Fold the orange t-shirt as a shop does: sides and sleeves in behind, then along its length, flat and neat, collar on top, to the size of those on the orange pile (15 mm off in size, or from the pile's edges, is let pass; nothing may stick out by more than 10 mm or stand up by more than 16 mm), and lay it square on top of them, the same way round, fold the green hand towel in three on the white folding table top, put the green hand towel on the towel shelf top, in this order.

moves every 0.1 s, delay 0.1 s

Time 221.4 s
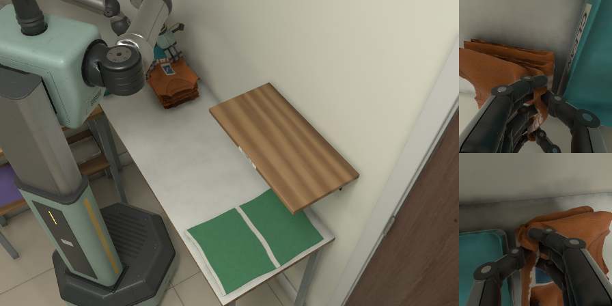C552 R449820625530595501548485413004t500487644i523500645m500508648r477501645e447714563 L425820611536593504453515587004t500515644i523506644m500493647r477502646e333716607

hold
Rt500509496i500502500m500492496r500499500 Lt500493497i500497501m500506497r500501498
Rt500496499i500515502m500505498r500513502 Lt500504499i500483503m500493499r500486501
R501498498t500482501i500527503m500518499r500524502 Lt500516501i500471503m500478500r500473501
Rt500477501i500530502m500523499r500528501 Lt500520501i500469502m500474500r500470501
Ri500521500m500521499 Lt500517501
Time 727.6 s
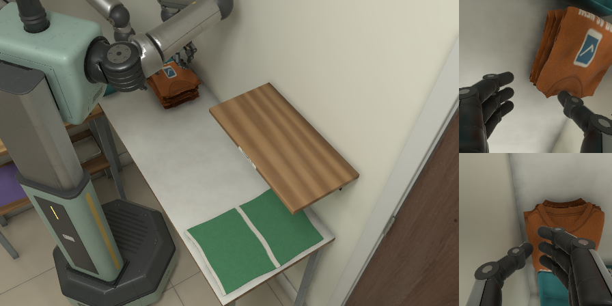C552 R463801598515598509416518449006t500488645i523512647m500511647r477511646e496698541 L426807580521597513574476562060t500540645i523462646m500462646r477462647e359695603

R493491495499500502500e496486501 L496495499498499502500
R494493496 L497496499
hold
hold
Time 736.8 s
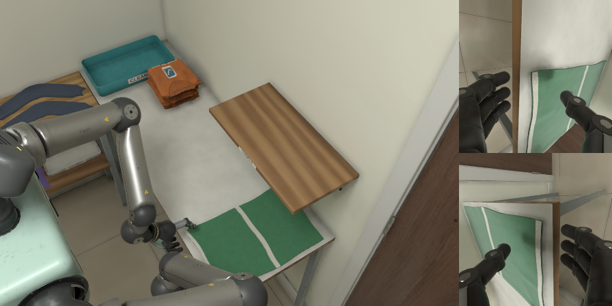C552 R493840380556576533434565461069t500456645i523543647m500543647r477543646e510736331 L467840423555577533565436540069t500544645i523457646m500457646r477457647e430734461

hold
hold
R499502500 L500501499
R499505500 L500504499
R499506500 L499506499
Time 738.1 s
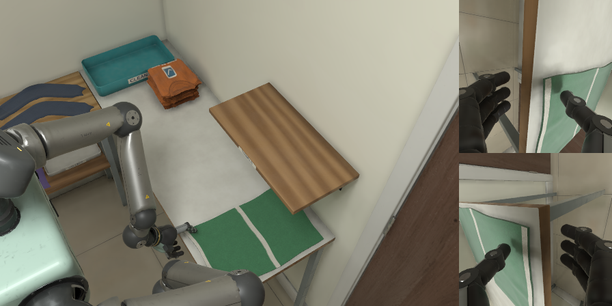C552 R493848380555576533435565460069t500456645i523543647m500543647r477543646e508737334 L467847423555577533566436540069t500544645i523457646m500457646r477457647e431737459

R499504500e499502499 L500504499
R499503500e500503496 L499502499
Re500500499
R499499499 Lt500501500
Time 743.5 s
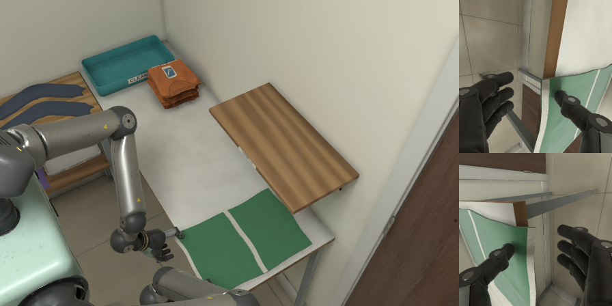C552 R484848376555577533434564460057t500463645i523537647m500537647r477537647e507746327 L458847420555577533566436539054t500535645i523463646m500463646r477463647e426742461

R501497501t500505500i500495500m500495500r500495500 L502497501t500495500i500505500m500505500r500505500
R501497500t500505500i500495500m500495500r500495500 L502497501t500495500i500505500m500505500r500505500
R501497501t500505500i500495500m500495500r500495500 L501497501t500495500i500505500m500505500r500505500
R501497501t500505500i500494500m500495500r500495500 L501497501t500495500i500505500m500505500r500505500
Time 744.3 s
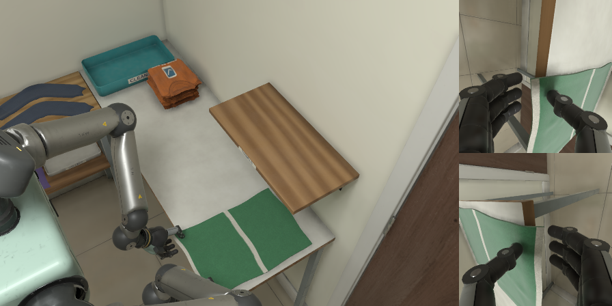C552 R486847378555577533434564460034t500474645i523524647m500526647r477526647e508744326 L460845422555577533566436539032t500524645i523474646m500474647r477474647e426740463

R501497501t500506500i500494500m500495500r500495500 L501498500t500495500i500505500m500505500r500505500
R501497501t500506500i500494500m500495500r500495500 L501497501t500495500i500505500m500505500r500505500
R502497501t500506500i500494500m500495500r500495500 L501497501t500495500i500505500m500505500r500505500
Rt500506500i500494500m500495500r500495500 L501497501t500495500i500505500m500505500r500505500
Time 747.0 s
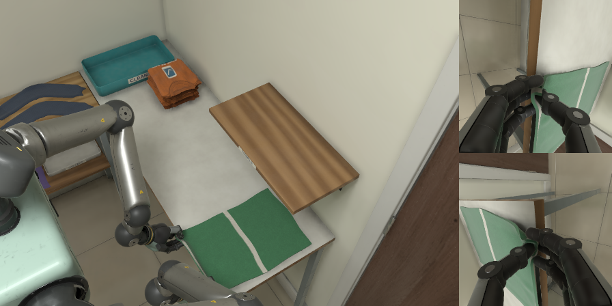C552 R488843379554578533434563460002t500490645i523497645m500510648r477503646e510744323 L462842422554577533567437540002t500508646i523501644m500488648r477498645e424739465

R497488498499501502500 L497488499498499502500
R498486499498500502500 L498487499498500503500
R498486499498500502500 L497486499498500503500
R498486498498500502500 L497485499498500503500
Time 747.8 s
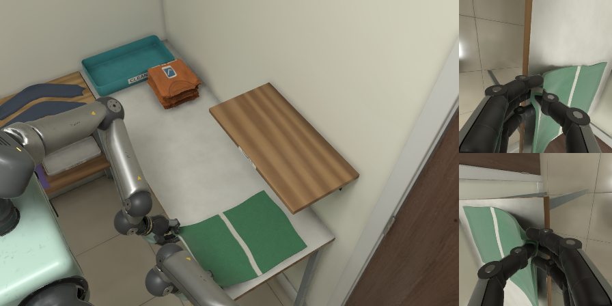C552 R486832378547583529429555457002t500491645i523497645m500510648r477503646e509746318 L460831422547583528571445543002t500507646i523501644m500488648r477498645e416741470

R498485499497500503500e506470517 L498484499498500503500e514474501
R498484499497501503500e505473512 L498484499498500504500e513474500
R499484499498501503500e505476507 L499484500498499504500e508476502
R499485500498500504500e505478502 L499485500498500503500e503478503
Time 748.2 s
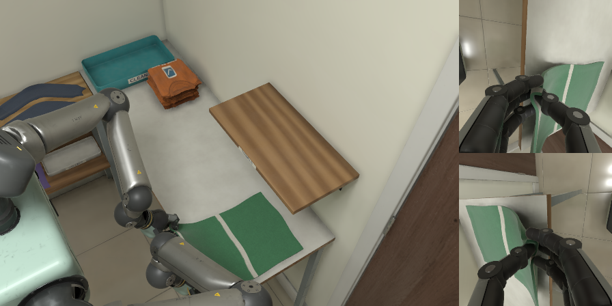C552 R485825378543586526426550456002t500491645i523497645m500510648r477503646e512733327 L459824422543587526574450544002t500507646i523501644m500488648r477498645e421731470

R499486501497500504500e505479500 L499486500498500503500e503479504
R499487501498500503500e504481500 L499487500498500504500e502480504
R499487501498500503500e503481500 L500487501498500503500e500480504
R500489500498500503500e503482499 L501488501498500502500e498481503
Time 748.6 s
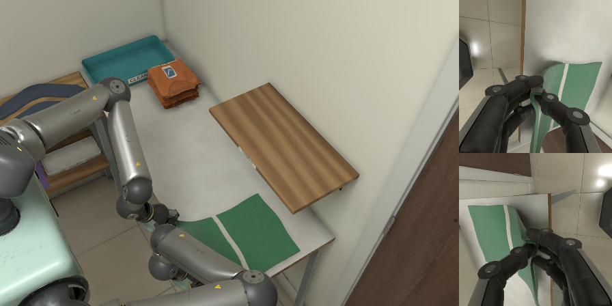C552 R485819379539589523423545454002t500491645i523497645m500510648r477503646e514724328 L459818422538589523577455546002t500507646i523501644m500488648r477498645e423722471

R500491501498500502500e502484499 L500490500498500502500e500484502
R500493500499500502500e502487499 L500492500499500502500e499487501
R499496500 L500496500e500494501
hold
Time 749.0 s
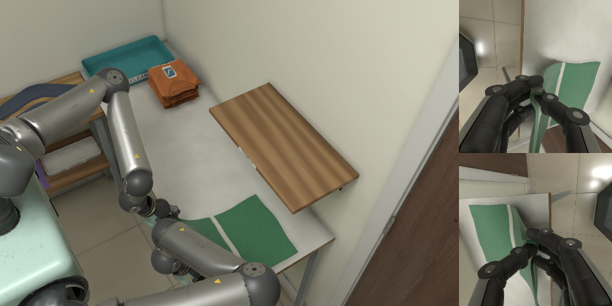C552 R485816379535591521422541453002t500491645i523497645m500510648r477503646e515717329 L459814423535591521578459547002t500507646i523501644m500488648r477498645e424715472

hold
hold
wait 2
R502498501e502496498 L502498501499500501500
R506498502499500501500e502492495 L505498503
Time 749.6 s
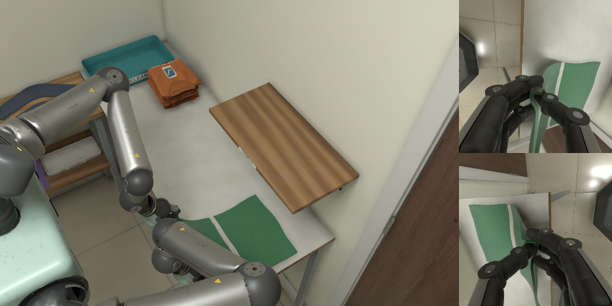C552 R485815379535591521422541453002t500491645i523497645m500510648r477503646e515716329 L459814423535591521578459547002t500507646i523501644m500487648r477498645e424715471

R508497503499500502500e502488495 L507497504499499501500
R508497503499500502500e502487494 L508497504499500502500
R508498503499500502500 L508497504499500502500
R510497505499500502500 L510497505498500502500
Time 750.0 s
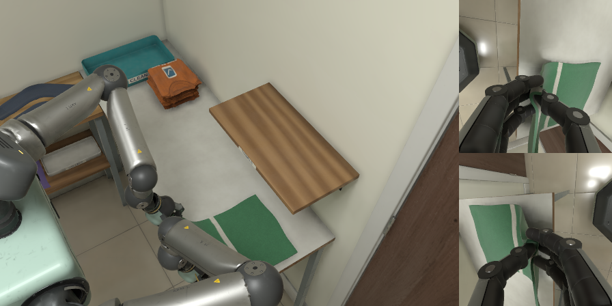C552 R488815380533592520421539453002t500491645i523497645m500511648r477503646e516712327 L462814424533592520579461548002t500507646i523501644m500487648r477498645e422714473

R510500504498500502500 L509500505498500502500
R511498505498500502500 L511498506498500502500
R511499505499500503500 L511499506498500502500
R511499505499500503500 L511499506498500502500
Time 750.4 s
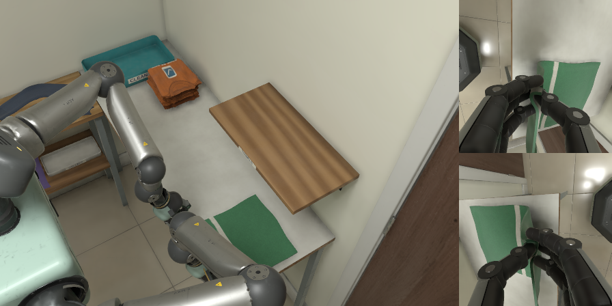C552 R493814383530594518420535452002t500491645i523497645m500511648r477503646e516710324 L467813427530594517580466549002t500507646i523501644m500487648r477498645e420712474

R512499505498500502500 L511499506499500503500
R513499506498500502500 L512499506499500503500
R513501506499500503500 L513501507498500502500
R513502506499500503500 L513503508498500502500
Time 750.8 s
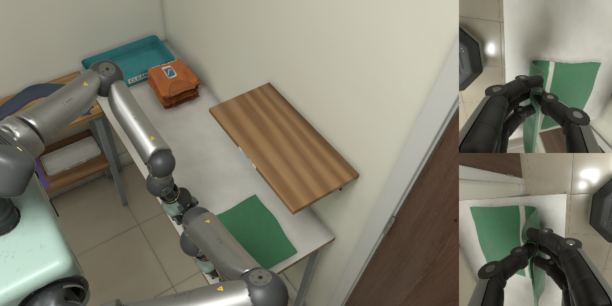C552 R499814386526595515419530451002t500491645i523497645m500511648r477503646e517710322 L472813429526595516582470549002t500507646i523501644m500487648r477498645e420712474

R513504506498500502500 L512504508498500503500
R514505507498501502500e501508500 L512504507498500503500
R514506507498501503500e501509499 L513506507499500502500
R514507506499500503500e500505500 L513507507499500502500
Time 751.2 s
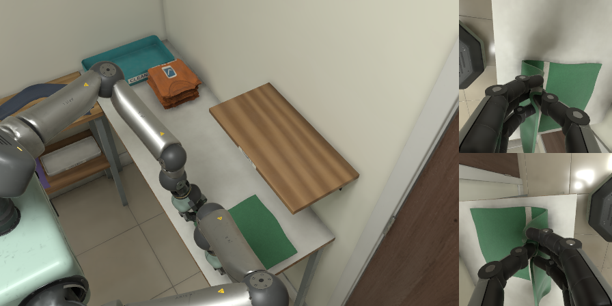C552 R505816389522597513417526450002t500491645i523497645m500511648r477503646e517711321 L478815433522597513583475550002t500507646i523501644m500487649r477498645e421713474

R513507506499500503500 L512507507498500502500
R512508505498500502500 L512507507498500502500
R511508505498500502500 L511508507499500502500
R511509505499500502500 L510509506499500503500
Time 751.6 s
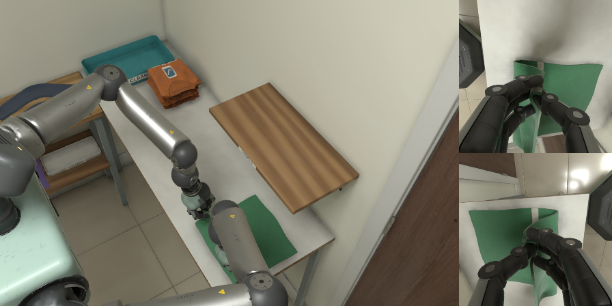C552 R511819392518598511416521450002t500491645i523497645m500511648r477503646e517713322 L485818435518598510584479550002t500506646i523501644m500487649r477498645e423714472

R512509505499500502500 L510509506499500503500
R511510504498500502500 L510510506499499502500
R510511504498500502500 L509511505499499501500
R510512504499500502500 L508511505499500502500
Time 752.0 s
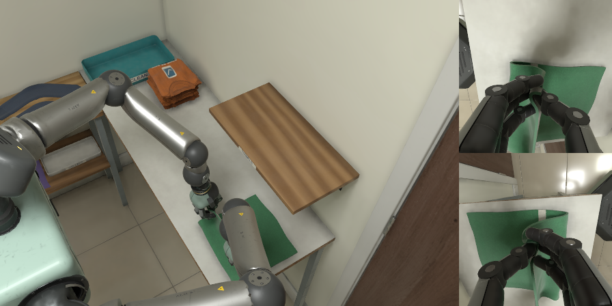C552 R515823394515598509416517449002t500491645i523497645m500511648r477503646e516715324 L489822438514599509585483551002t500506646i523501644m500487649r477498645e426717469

R509512504499500502500 L508511506499500502500
R508512503499500502500 L508511505499500502500
R508511503499500501500 L507511505499500501500
R507510502499501501500 L506511504499500501500
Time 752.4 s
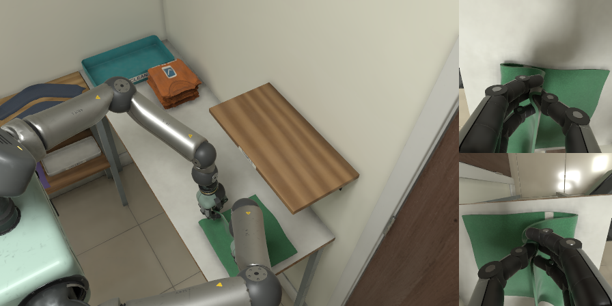C552 R520829397511599507415513449002t500491645i523497645m500511649r477503646e515719328 L494828440511599507585487551002t500506645i523501644m500487649r477498645e429720466

R506510502499501501500 L505510504499500501500
R506510502499500501500 L504510504499500501500
R505510502499500501500 L503510503500500502500
R505510502499500501500 L503510503500500502500
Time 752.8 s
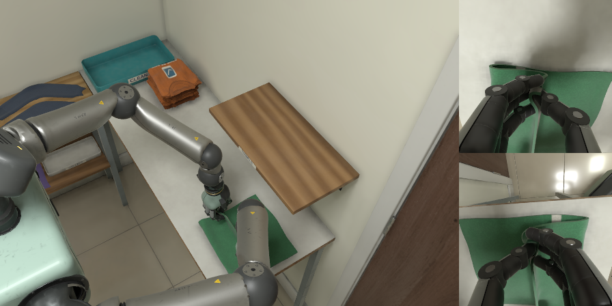C552 R523834398509599505415510449002t500491645i523497645m500511649r477503646e513722331 L497833442509599504585490551002t500506645i523501644m500487649r477498645e431723464

R504510501499500501500 L503509503
R504509501 L502508503
R503507500499500501500 L502508502499500501500
R502506500 L501507502
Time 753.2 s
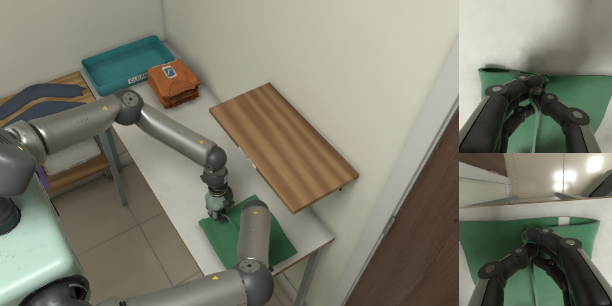C552 R525838400507600505415508449002t500492645i523497645m500511649r477503646e512725334 L499837443507600504585492551002t500506645i523501644m500487649r477498645e433726460

R501504499 L500503501
hold
hold
R498498497 L497497500
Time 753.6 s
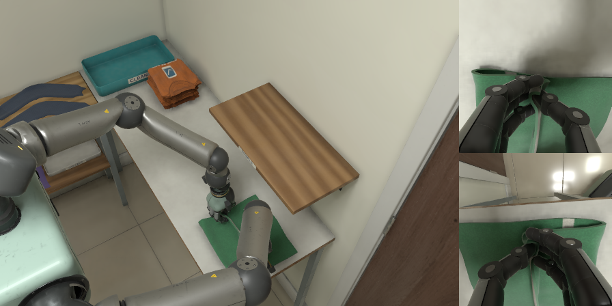C552 R526840400506600504415507448002t500492645i523497645m500511649r477503646e511726335 L500839443506600503586493551002t500506645i523501644m500487649r477498645e434727459

R497495497500500499500 L496495500
R496493496 L496493499501499499500
R496493496500501499500 L495492499
R496492495500501498500 L494491498502500499500
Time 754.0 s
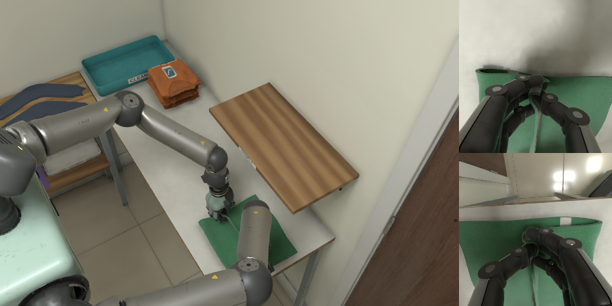C552 R525838399507600504415508448002t500492645i523497645m500511649r477503646e512725334 L499837443507600503585492552002t500506645i523501644m500487649r477498645e433726460

R495491495 L494491498
R494492495500500499500 L493491497501500499500e499493504
R494493494501500499500 L492492497501500499500
R493493493501500498500 L492492496501500499500
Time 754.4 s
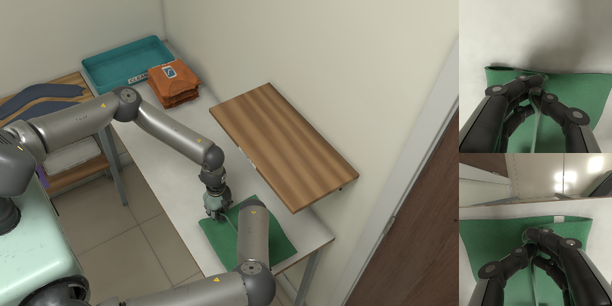C552 R523835398508600505415509449002t500492645i523497645m500511649r477503646e513723332 L497834442508600505585491551002t500506645i523501644m500487649r477498645e432723463

R492492493 L491492495501499499500
R491493493e501494498 L489493495501499499500
R490494493500500499500 L488494494501500499500
R490495492500500498500 L488495493501500499500
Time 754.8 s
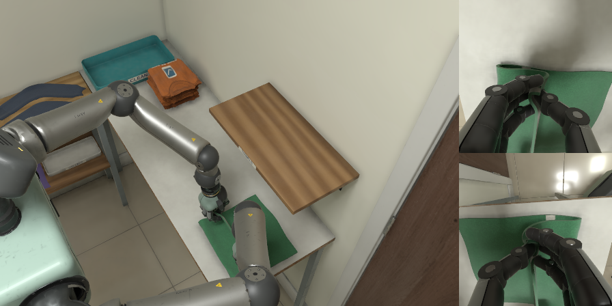C552 R520832396510599506415511449002t500492645i523497645m500511649r477503646e514721328 L494831440510599506585489552002t500506645i523501644m500487649r477498645e430721465

R490497491 L488496494501500499500
R492498493501501499500 L490498495501500499500
R493502494 L490501495
R494506495500500499500 L491506495
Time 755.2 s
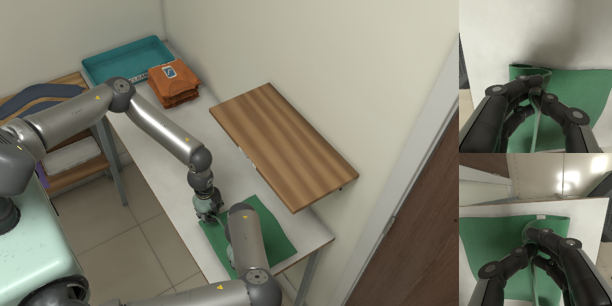C552 R516830394512599507415514449002t500492645i523497645m500511649r477503646e515719325 L490829437512599507585486551002t500506645i523501644m500487649r477498645e428720467

R495509495 L492509497
R497510497499500501500 L495510499
R500509499 L498509501500500501500
R502508500499500501500 L500508502499500502500
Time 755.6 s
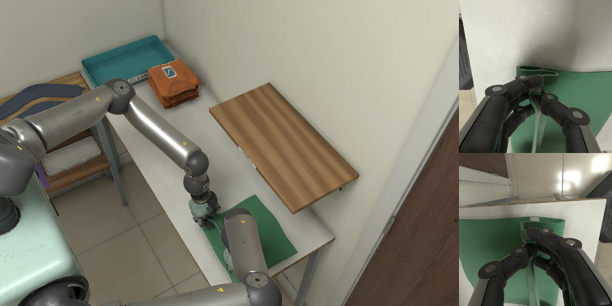C552 R514834393511599507415513449002t500492645i523497645m500511649r477503646e515722325 L487833436512599507585486551002t500506645i523501644m500487649r477498645e427722467

R502508500499500502500 L502507502
R504507501 L503506503499499502500
R505506501499501501500 L504506504
R505505502498500501500 L504505504500500501500
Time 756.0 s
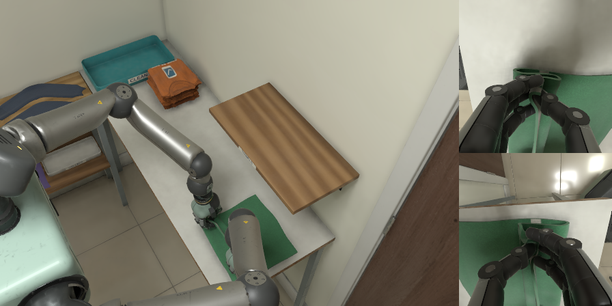C552 R516837394509599506415511449002t500492645i523497645m500511649r477503646e514724327 L489836437509599505585490552002t500506645i523501644m500487649r477498645e429724466

R505504502 L503504504500500501500
R503502500 L501502503
R501501498 L499501501
hold
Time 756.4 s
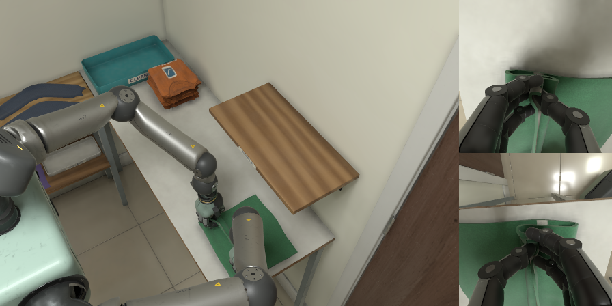C552 R518839395508600504415509448002t500492645i523497645m500511649r477503646e513725329 L491838438507600505585491552002t500506645i523501644m500487649r477498645e430725464

hold
R499497498 L498496500
R499494498 L498493501
R499491497500501499500 L498491501501500499500
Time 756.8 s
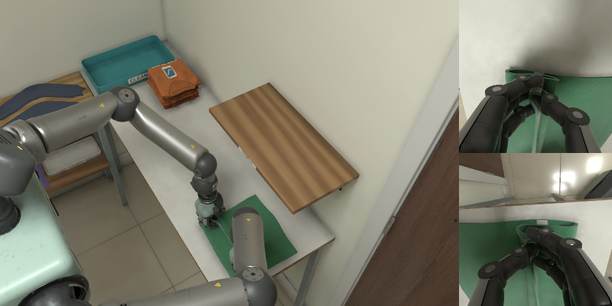C552 R518838395508600505415509448002t500492645i523497645m500511649r477503646e513725329 L491837438507600505585491552002t500506645i523501644m500487649r477498645e430725464

R499491497 L497491500
R498490497501500499500 L497490499501500499500
R498490497501500498500 L497489499501500498500
R497490497 L497489500
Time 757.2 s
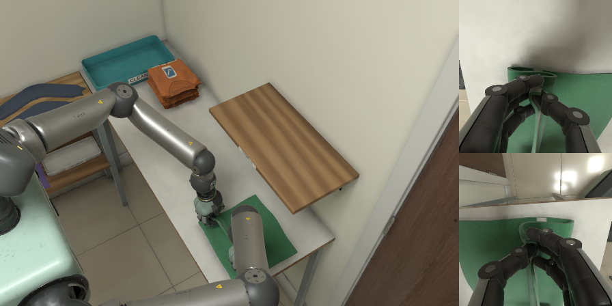C552 R517834394509599506415511449002t500492645i523497645m500511649r477503646e514723327 L490833438509599506585489551002t500506645i523501644m500487649r477498645e429723465

R496490497500501499500 L497490500501500499500
R497490496501501498500 L496490499501500499500
R496490495 L496489499501500498500
R495489495 L496489499
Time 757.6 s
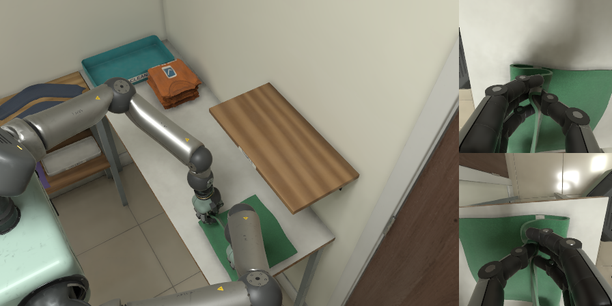C552 R516830394511599507415513449002t500492645i523497645m500511649r477503646e515720325 L490829437511599507585487551002t500506645i523501644m500487649r477498645e428721467

R494489495500500498500 L495489499501500499500
R493489495501500498500 L493489497502500499500
R493489494501500498500 L491488496502499498500
R491489493e502492496 L490488495
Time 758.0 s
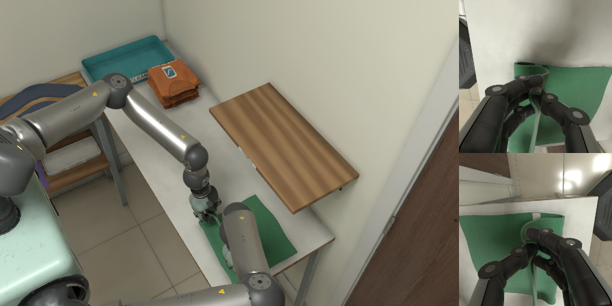C552 R514826392513599508415516450002t500491645i523497645m500511649r477503646e516718323 L488825436513599508585484551002t500506645i523501644m500487649r477498645e426718469

R489489493500500498500e501493499 L489489495501500499500
R489490492501501498500e501493497 L488490495501500498500e497492503
R489491492501501498500e501496495 L488490494501500498500e497494503
R488493491501500498500e501498496 L488492493501500499500e497497502
